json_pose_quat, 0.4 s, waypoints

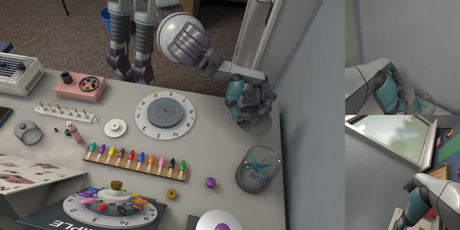R 657 -81 359, 69 73 5, 72 -68 -13, 119, tips 21 -14 152, 30 130 154, 6 130 155. L 420 792 172, 40 58 -71, 82 -57 0, 10, tips 24 -36 134, 26 -76 136, 9 -56 79. Base. Camera 833 797 670, -50 -31 -81, -53 85 0
{"right": {"position": [0.657, -0.081, 0.359], "rotation": [0.328, -0.650, -0.232, -0.646], "gripper": 0.119, "thumb": [0.021, -0.014, 0.152], "index": [0.030, 0.130, 0.154], "middle": [0.006, 0.130, 0.155]}, "left": {"position": [0.420, 0.792, 0.172], "rotation": [0.176, -0.820, -0.427, -0.338], "gripper": 0.010, "thumb": [0.024, -0.036, 0.134], "index": [0.026, -0.076, 0.136], "middle": [0.009, -0.056, 0.079]}, "base": [0.000, 0.000, 0.000]}

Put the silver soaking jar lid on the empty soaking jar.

{"right": {"position": [0.656, -0.081, 0.360], "rotation": [0.328, -0.649, -0.233, -0.646]}, "left": {"position": [0.427, 0.797, 0.185], "rotation": [0.176, -0.820, -0.428, -0.338], "gripper": 0.000, "thumb": [0.025, -0.044, 0.130], "index": [0.028, -0.069, 0.132]}}
